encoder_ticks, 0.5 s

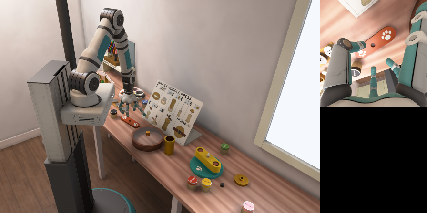R joints -65 39 127 0 14 -163, 226 349 90, 0 -1 -100, -67 -74 0, 69, tips 0 -43 147, 112 -36 130, 25 34 147, -25 35 146, -111 -36 131. Torso joints 860. Base. Camera 427 -1064 1004, 0 85 -52, 100 2 4
1314,2493,3498,2045,2203,193,69,0,-43,147,112,-36,130,25,34,147,-25,35,146,-111,-36,131,860,0,0,2048

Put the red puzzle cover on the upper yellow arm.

1315,2552,3474,2044,2168,194,70,0,-43,147,114,-37,129,25,34,147,-25,35,146,-113,-36,128,860,0,0,2048
